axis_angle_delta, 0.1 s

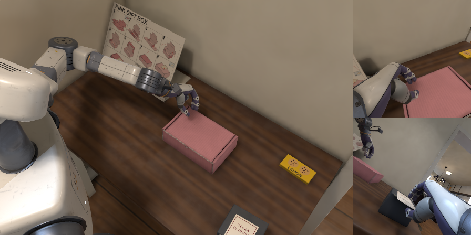R 451 -236 848, 65 44 -62, 52 34 79, 28, tips 15 26 124, 23 69 125, 6 69 125, -10 40 66, -21 39 59. L 550 260 892, 19 -37 -91, -89 -46 0, 23, tips 15 -28 125, 24 -66 126, 6 -66 126, -10 -40 66, -21 -39 60. Base. Camera 209 -458 1866, 23 57 -79, 92 -38 -1

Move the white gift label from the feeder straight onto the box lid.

right position: 1.4 0.9 -0.4; rotation: -0.92 -0.08 -0.38 0.1; gripper: 1.8; thumb: 0.1 0.9 -0.2; index: 0.0 -0.5 -0.1; middle: 0.0 -0.5 -0.2; ring: 0.0 0.0 -0.1; little: 0.0 0.0 -0.1
left position: 0.0 0.0 0.0; gripper: 2.3; thumb: 0.0 0.0 0.0; index: 0.0 0.0 0.0; middle: 0.0 0.0 0.0; ring: 0.0 0.0 0.0; little: 0.0 0.0 0.0
base: 0.0 0.0 0.0
